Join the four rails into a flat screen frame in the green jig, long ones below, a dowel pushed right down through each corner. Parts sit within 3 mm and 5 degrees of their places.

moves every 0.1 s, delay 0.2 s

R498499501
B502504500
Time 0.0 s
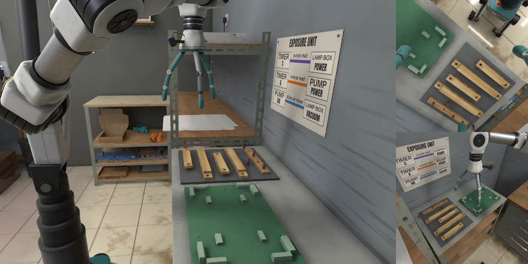C518 R497533444500600500474500597175t500404700i583548700m417548700e462476364

B507515500
B513529500
B519542501
B523551501
B525555501
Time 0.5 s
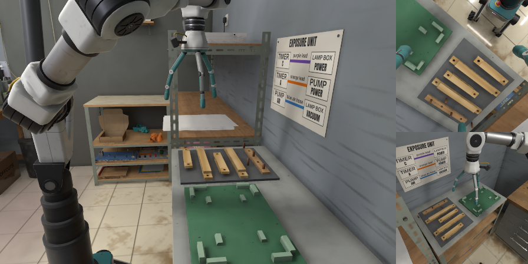C518 R499534450500600501474499597175t500404700i583548700m417548700e463476370

B525553501
B522545501
B517534500
B511521500
R500499491
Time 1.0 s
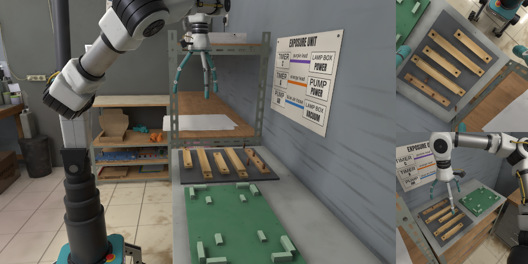C518 R503533484500600499473501596175t500404700i583548700m417548700e468475400

hold
hold
hold
hold
hold
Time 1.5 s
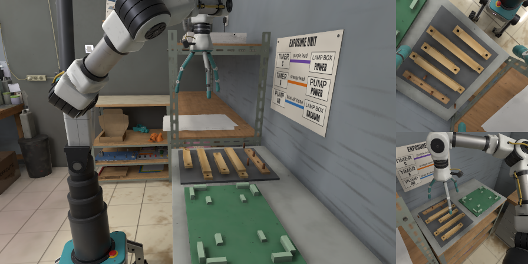C518 R504533484500600501474499596175t500404700i583548700m417548700e469477403

hold
hold
hold
hold
R502503500500497500500t500501500i499500500m501500500
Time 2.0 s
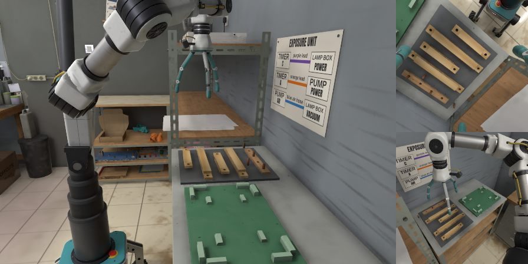C518 R504533486500600500473500596175t500404700i583548700m417548700e469476405

R505508500500493500500t500507500i494497500m506497500
R510514500500489500500t500512500i490494500m510494500
R514519500500485500500t500511500i490494500m510494500
R516521500500483500500t500511500i491494500m509494500
R517523500500482499500t500511500i491494500m509494500
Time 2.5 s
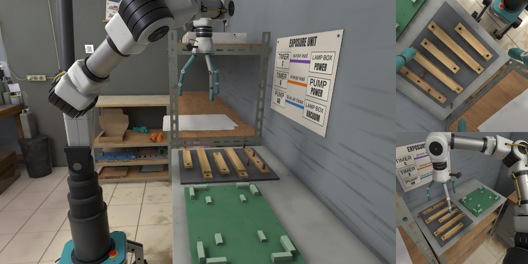C518 R506536485500600500467500594164t500412700i577544700m423544700e470478405

R518523500500482499500t500511500i491495500m509495500
R518523499500481499500t500511500i490495500m510495500
R518523499500481500500t500511500i490495500m510495500
R518523499500481500500t500511500i490495500m510495500
R517524500500482500500t500511500i490494500m510494500
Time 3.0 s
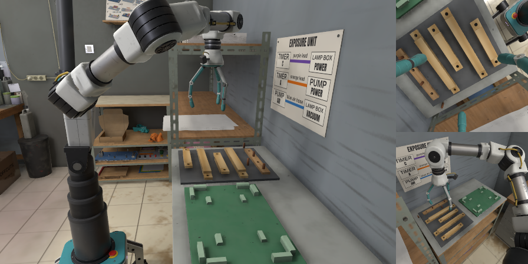C518 R515547485500600500441500581125t500432700i560535700m440535700e475484405

R518524500500482499500t500511500i490494500m510494500
R518524500500482499500t500511500i490494500m510494500
R517523499500481499500t500512500i490494500m510494500
R517523499500481499500t500512500i490494500m510494500e508513503
R517523499500482499500t500512500i490494500m510494500e507511503
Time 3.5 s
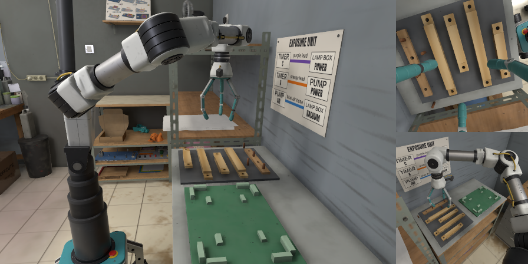C518 R523558484500600500421500562088t500450700i544525700m456525700e480490406

R517524500500482500500t500505500i490494500m510494500e508513504
R517524500500482500500t500505499i494496499m506496499
R515525500500481500500t500503500i499499500m501499500
R514526500500481499500i497498499m503498499
R513527500500481499500t500507499i490495498m510495498
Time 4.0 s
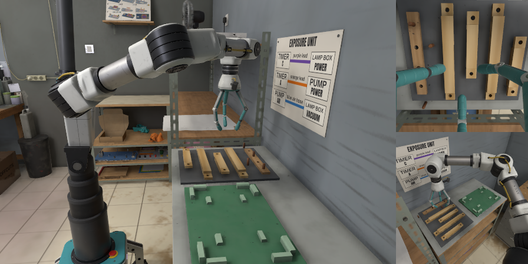C518 R531569484499600500407499538057t500464699i530517699m470517699e483496408

R511527500500482499500t500502500i497499500m503499500
R510528500500482499500i502501501m498501501
R508528500500482499500t500497500
R504527500500482500500
R502526500500483500500t500499500
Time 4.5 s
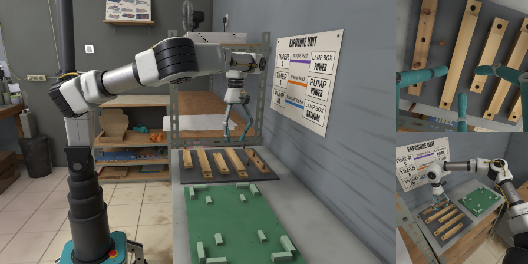C518 R537580483500600500401500513049t500468699i526515699m474515699e486503410

R500523501500487500500
R499518501500491499500
R499511501
hold
hold
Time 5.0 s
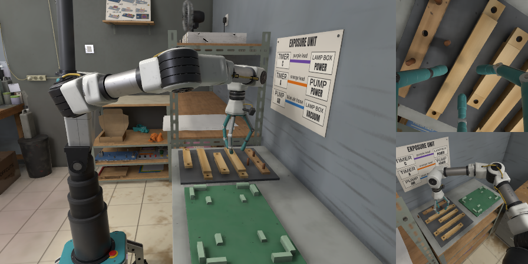C518 R538591483500600500401500490053t500466699i528516700m472516700e488508410

hold
hold
hold
R498498501
R497497502
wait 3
R499509501
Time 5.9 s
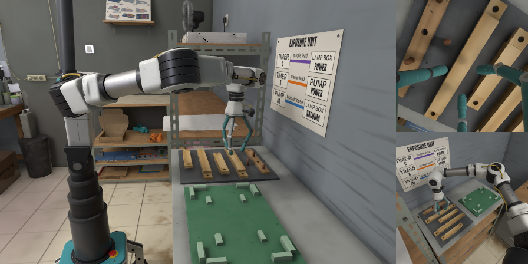C518 R538592483500600500401500489053t500466699i528516700m472516700e488509410

R499519500500500501500
R499526500
R499525500e503511501
R498516500
hold
hold
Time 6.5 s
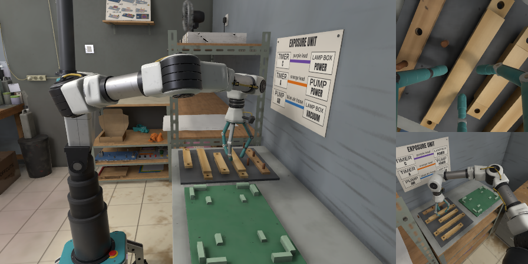C518 R538599483499600500401499489053t500466699i528516700m472516700e489512410

R499499500
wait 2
R499499501
Rt500506500i497498501m503498501
hold
Rt500506500i496498501m504498501
Rt500504500i495498500m505497500
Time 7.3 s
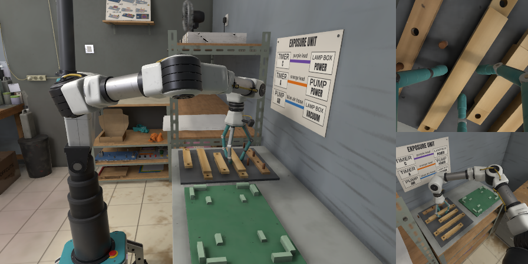C518 R538602483499600500401499489053t500466699i528516700m472516700e489512410

Rt500504500i495497500m505497500
Rt500506500i495497500m505497500
Ri496496500m505497500
Rt500507499i496496500
Rt500508498i496494500m503497500
